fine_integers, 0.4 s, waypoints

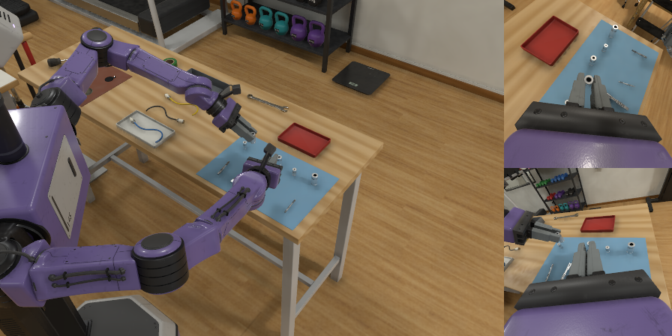R 624 160 138, 39 85 -34, 89 -44 -8, 6. L 582 323 95, 69 -28 -66, -38 -93 0, 16. Camera 490 -774 1030, 6 71 -70, 99 -11 -3
62427,16007,13766,-18512,-10819,-12235,649,58174,32334,9480,26770,-5213,12057,1601

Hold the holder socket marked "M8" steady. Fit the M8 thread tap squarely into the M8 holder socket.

57421,17645,22850,-12729,-8513,-14843,0,54538,25758,13907,24270,-9606,10993,0
